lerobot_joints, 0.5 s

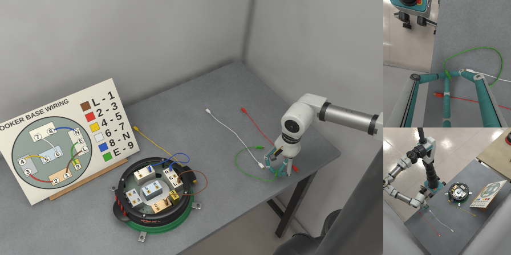R joints 82 86 -95 107 -96 75 -140, 394 -433 31, 0 0 -100, 95 -31 0, 4, tips 0 -7 199, 11 6 200, -6 3 198. Torso joints 361. Base. Camera -43 218 1127, 54 -34 -77, -52 -85 1
{"j1.pos": 81.9, "j2.pos": 86.4, "j3.pos": -95.4, "j4.pos": 107.2, "j5.pos": -95.7, "j6.pos": 75.5, "j7.pos": -140.2, "grip.pos": 2, "thumb_x.pos": 0.0, "thumb_y.pos": -6.5, "thumb_z.pos": 198.8, "index_x.pos": 10.7, "index_y.pos": 6.2, "index_z.pos": 199.6, "middle_x.pos": -6.0, "middle_y.pos": 2.6, "middle_z.pos": 198.0, "t1.pos": 361.2, "forward.pos": 0.0, "left.pos": 0.0, "turn_left.pos": 0.0}

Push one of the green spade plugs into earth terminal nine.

{"j1.pos": 78.5, "j2.pos": 93.9, "j3.pos": -96.1, "j4.pos": 118.8, "j5.pos": -99.0, "j6.pos": 72.7, "j7.pos": -108.5, "grip.pos": 0, "thumb_x.pos": 0.0, "thumb_y.pos": -2.3, "thumb_z.pos": 197.1, "index_x.pos": 1.4, "index_y.pos": -0.1, "index_z.pos": 196.2, "middle_x.pos": -0.8, "middle_y.pos": 0.7, "middle_z.pos": 196.1, "t1.pos": 361.1, "forward.pos": -0.1, "left.pos": 0.1, "turn_left.pos": 0.0}
